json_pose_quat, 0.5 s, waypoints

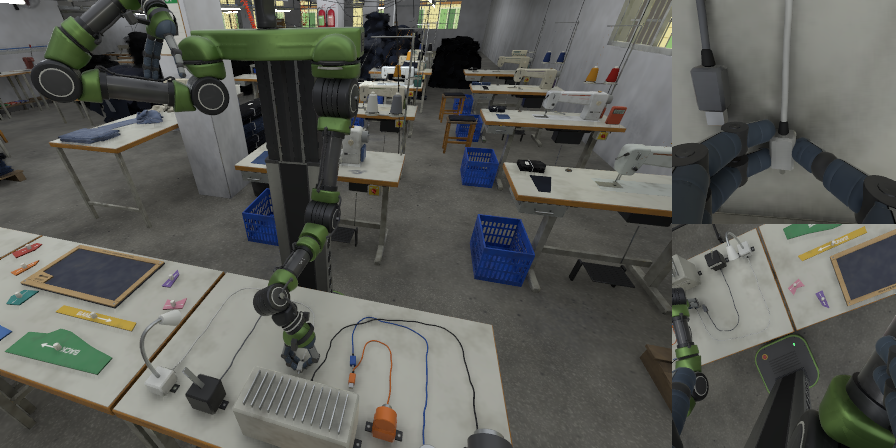R 239 -233 1528, 28 -1 -96, -32 -94 -8, 126, tips 0 -75 146, 12 74 147, -12 74 147. L 587 213 820, 11 -1 -99, 5 100 0, 11, tips 0 13 144, 12 -15 147, -12 -15 147. Base. Camera 1058 434 1646, -81 -19 -56, -21 98 -2
{"right": {"position": [0.239, -0.233, 1.528], "rotation": [0.018, -0.976, 0.167, -0.141], "gripper": 0.126, "thumb": [0.000, -0.075, 0.146], "index": [0.012, 0.074, 0.147], "middle": [-0.012, 0.074, 0.147]}, "left": {"position": [0.587, 0.213, 0.820], "rotation": [0.053, 0.023, 0.998, -0.001], "gripper": 0.011, "thumb": [0.000, 0.013, 0.144], "index": [0.012, -0.015, 0.147], "middle": [-0.012, -0.015, 0.147]}, "base": [0.000, 0.000, 0.000]}

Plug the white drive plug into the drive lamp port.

{"right": {"rotation": [0.018, -0.976, 0.167, -0.142]}, "left": {"position": [0.584, 0.230, 0.865], "rotation": [0.051, 0.029, 0.998, -0.013], "gripper": 0.000, "thumb": [0.000, -0.009, 0.132], "index": [0.012, 0.007, 0.137], "middle": [-0.012, 0.007, 0.137]}}
